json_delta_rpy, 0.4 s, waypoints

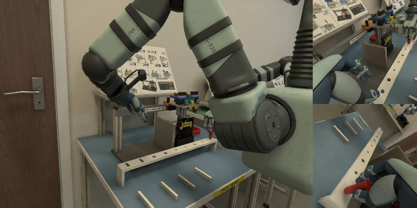R 402 -141 114, 0 0 -100, 7 100 0, 9, tips 12 29 104, 21 50 106, 5 51 105, -9 34 53. L 376 265 235, -29 -49 -82, -87 50 1, 24, tips 12 -21 104, 19 -58 105, 5 -58 105, -8 -34 55. Base. Camera -97 568 401, 79 -58 -21, -58 -81 5

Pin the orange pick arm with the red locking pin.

{"right": {"position": {"x": 4.7, "y": -5.9, "z": 68.5}, "rotation": {"roll": 0.0, "pitch": -0.1, "yaw": 0.0}, "grip": 0.00, "thumb": {"thumb_x": 1.9, "thumb_y": 10.9, "thumb_z": -3.9}, "index": {"index_x": -2.1, "index_y": -7.9, "index_z": -3.0}, "middle": {"middle_x": 0.0, "middle_y": -5.6, "middle_z": -2.1}, "ring": {"ring_x": 0.0, "ring_y": 0.0, "ring_z": -2.6}}, "left": {"position": {"x": -0.2, "y": 0.0, "z": 0.1}, "thumb": {"thumb_x": 0.4, "thumb_y": 0.2, "thumb_z": 0.0}, "index": {"index_x": -0.4, "index_y": 0.4, "index_z": 0.0}, "middle": {"middle_x": 0.9, "middle_y": 0.0, "middle_z": 0.2}}, "base": {"forward": 0.2, "left": 0.1, "turn_left": 0.0}}
